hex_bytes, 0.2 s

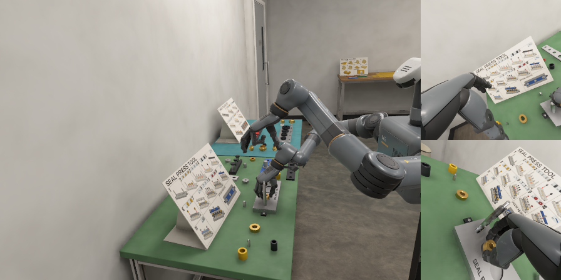R 193 676 1107, -1 100 2, -98 0 -21, 21, tips 17 29 123, 25 65 124, 6 67 124, -14 43 56. L 149 366 925, 0 100 0, 99 0 -15, 96, tips 17 13 122, 29 -106 123, 6 -107 125, -13 -40 67. Base. Camera 721, -3 33 94, 100 10 0

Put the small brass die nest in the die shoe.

807801831800800800EF5800800800800800800800800800800800800800800800800800800000800800800800800800800800800800800800800800800
